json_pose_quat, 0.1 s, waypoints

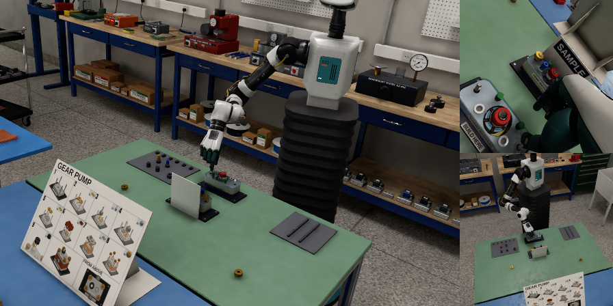R 409 -373 114, 0 1 -100, 100 0 0, 22, tips 15 21 125, 15 73 126, 7 44 74, -10 40 66, -21 39 60. Base. Camera 1917 15 905, -88 -19 -43, -25 96 9
{"arm": {"position": [0.409, -0.373, 0.114], "rotation": [0.003, -0.708, -0.706, -0.003], "gripper": 0.022, "thumb": [0.015, 0.021, 0.125], "index": [0.015, 0.073, 0.126], "middle": [0.007, 0.044, 0.074], "ring": [-0.010, 0.040, 0.066], "little": [-0.021, 0.039, 0.060]}, "base": [0.000, 0.000, 0.000]}

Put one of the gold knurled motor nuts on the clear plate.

{"arm": {"position": [0.408, -0.372, 0.116], "gripper": 0.023, "index": [0.015, 0.072, 0.126]}, "base": [0.004, -0.018, 0.070]}
